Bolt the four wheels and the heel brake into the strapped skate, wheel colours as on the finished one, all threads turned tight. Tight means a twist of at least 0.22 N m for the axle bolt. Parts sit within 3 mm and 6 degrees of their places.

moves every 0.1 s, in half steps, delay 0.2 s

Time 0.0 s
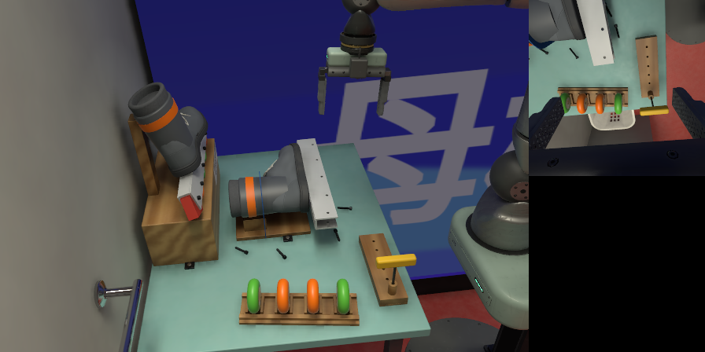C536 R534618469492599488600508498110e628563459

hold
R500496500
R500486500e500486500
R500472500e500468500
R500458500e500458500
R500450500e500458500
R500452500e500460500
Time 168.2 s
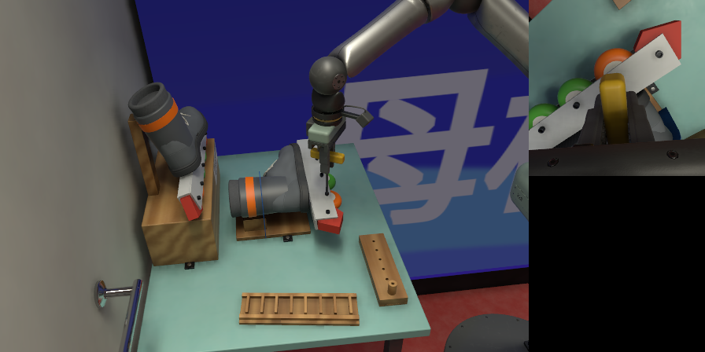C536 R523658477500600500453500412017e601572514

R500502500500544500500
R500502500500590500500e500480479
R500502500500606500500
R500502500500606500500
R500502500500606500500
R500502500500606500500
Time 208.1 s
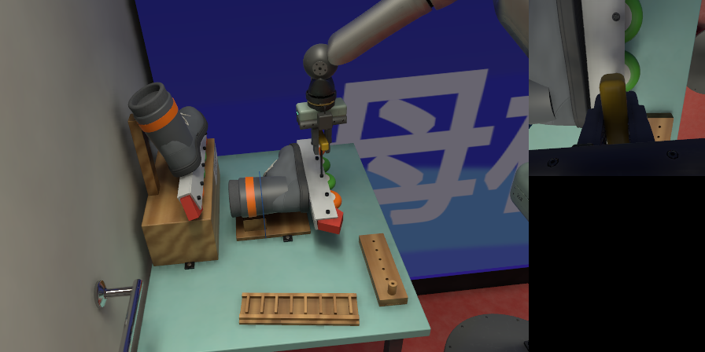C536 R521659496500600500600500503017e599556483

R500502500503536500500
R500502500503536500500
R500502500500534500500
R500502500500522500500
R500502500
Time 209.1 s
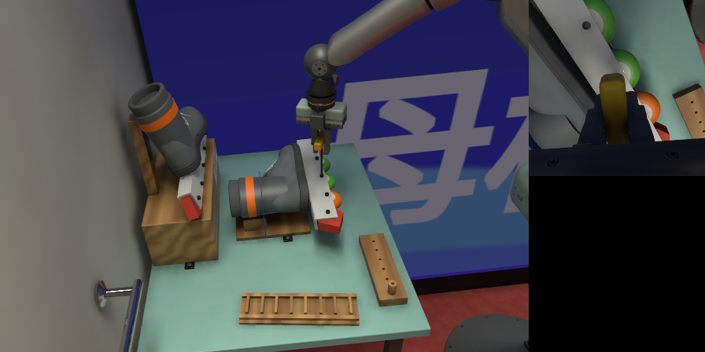C536 R521659496500600500593500464017e599555480

R500502500501504498500
hold
hold
R500502500500508500500
R500502500500512500500
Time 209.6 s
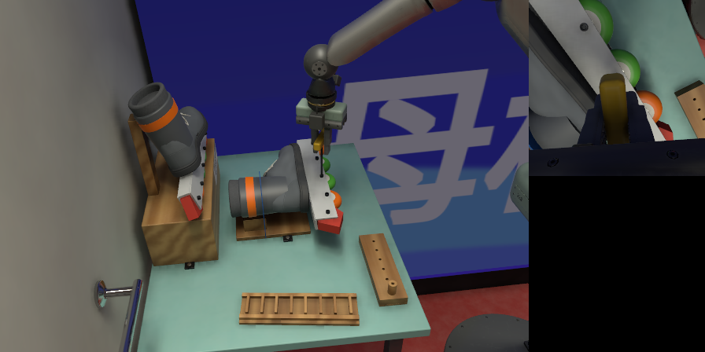C536 R521659496500600500592500462017e599555480

hold
hold
R502502501500494500500
R502498501500486500500
R502484501500490500500
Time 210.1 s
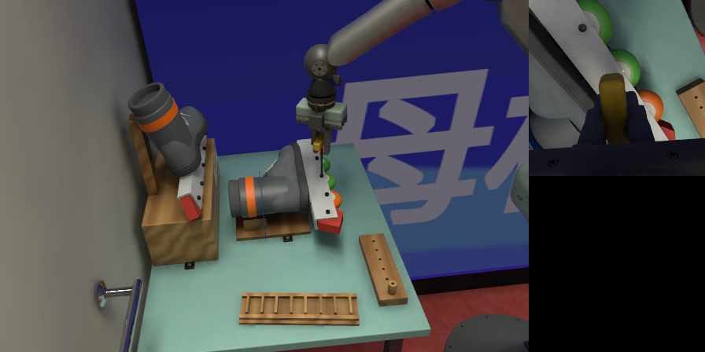C536 R521659496500600500592500462017e599555479

R499470502501492498500
R498476511501482498500
R499492523500470500500
R497502540500466500500
R497502556500464500500
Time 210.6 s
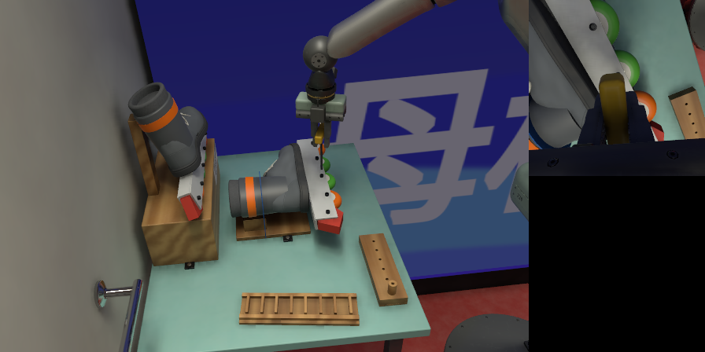C536 R521654499500600500597500477017e600554481

R495504561498464499500
R496502560500464500500e499516544
R496502547500464500500
R497500531500460500500
R498500514500436500500
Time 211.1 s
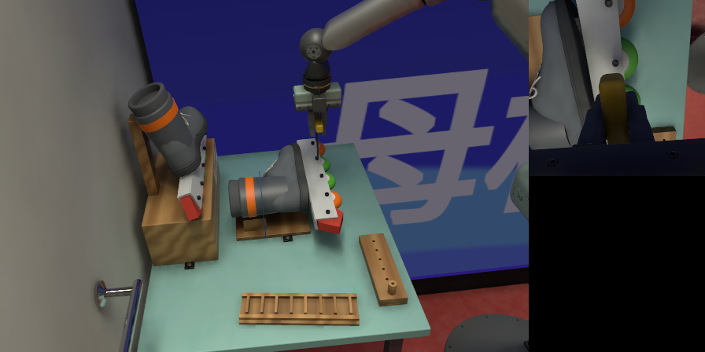C536 R520655514500600500599500512017e599559491

R500500503500412500500
R502500501500404500500
R501500498500402500500
R501500498500400500500
R500500500500400500500
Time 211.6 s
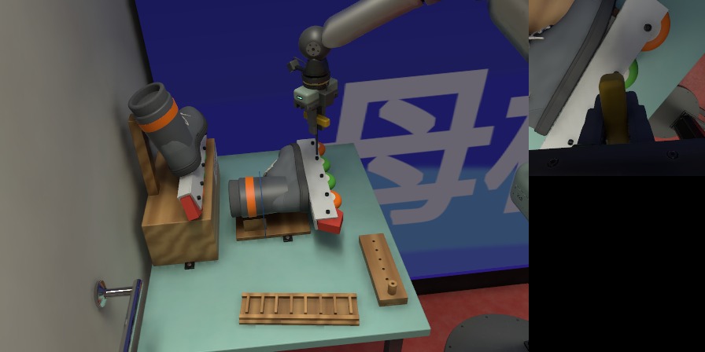C536 R520655516500600500561500579017e601560497

R499500502498402499500e511510533
R500500500498402499500
R500500500500400500500
R500500500500400500500
R500500500500402500500
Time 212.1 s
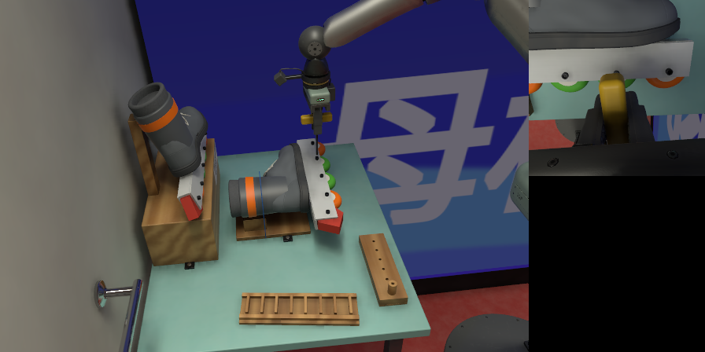C536 R520655516500600500470500595017e603562505

R502500501499400502500e511514530
R500500500500400500500
R499500502500402500500
R498500499500400500500
R500500500500404500500e506520529
